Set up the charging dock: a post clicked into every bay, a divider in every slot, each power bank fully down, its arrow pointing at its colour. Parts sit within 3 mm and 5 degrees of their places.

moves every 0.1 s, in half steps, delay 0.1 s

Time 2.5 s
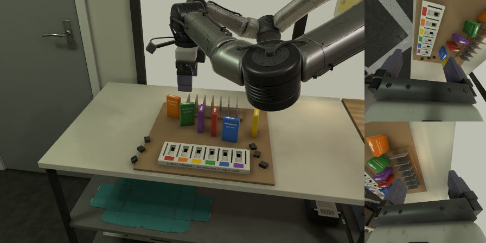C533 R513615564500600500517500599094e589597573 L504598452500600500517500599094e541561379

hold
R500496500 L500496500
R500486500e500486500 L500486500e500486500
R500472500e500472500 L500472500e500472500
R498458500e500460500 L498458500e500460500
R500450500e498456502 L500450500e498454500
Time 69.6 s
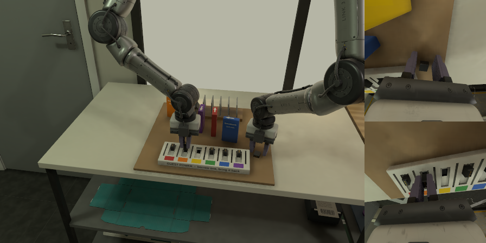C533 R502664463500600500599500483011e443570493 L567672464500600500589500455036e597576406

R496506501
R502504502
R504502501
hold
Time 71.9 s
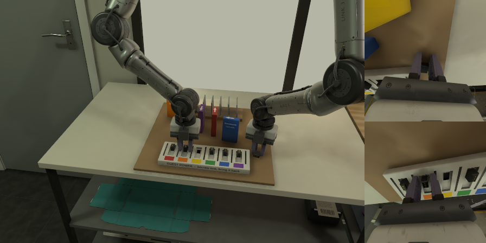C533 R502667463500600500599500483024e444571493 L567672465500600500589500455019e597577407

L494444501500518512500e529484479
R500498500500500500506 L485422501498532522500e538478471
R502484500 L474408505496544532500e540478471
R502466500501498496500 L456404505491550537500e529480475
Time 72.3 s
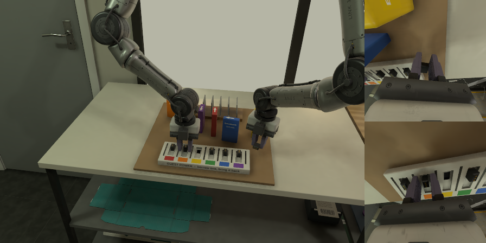C533 R502667463500600500599500483024e444571493 L565662465492600500583506445019e601574403

R505444505500496480500 L439408510486554540500e517486485
R512426513500492461500 L424416513483554542500e500494492
R516410520499488447500 L411430519479554543500e476504497
R522402523496486440500 L400442519475552542500e468510506
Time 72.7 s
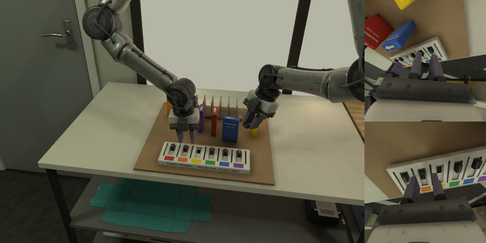C533 R504656464514599500598487486030e436566495 L554643467466594499554519418019e605571399

R527400526494486438500 L396454520471550541500e455514511
R531402529494488438500 L400468521472546539500
R534416525495490444500 L413492517473538533500
R535438519495492454500 L430516512476528528500e459514520
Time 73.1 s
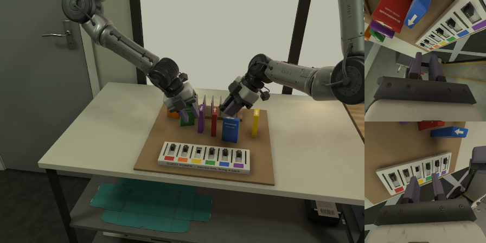C533 R509636470553585500585447496030e422554500 L534633471440580500517512402019e595573400

R536474513498496471500 L462530509482518517500e492516527
R533502507498498487500 L487532504490510508500e508512522
R522510502 L498520500497504504500
L500508500
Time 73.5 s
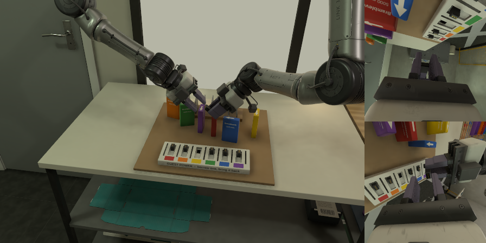C533 R516629472570571500571430500030e419551497 L524638473430571499501500400019e591576405

hold
hold
hold
hold
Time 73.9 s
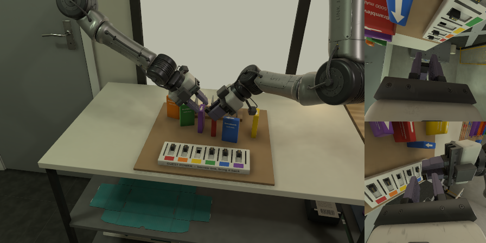C533 R517629472570571500571430501030e420552497 L524639473429571500500500400019e591576405

hold
R506506501
R512512500
R518518502
R518516502
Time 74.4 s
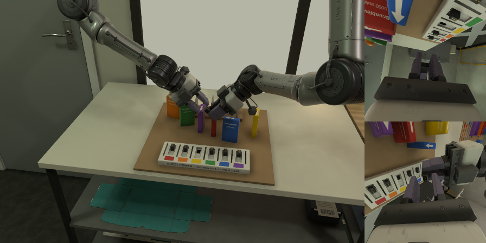C533 R518631473570571500571430501030e421553497 L524639473429571500500500400019e591576405

R514514501
R508510500
hold
hold
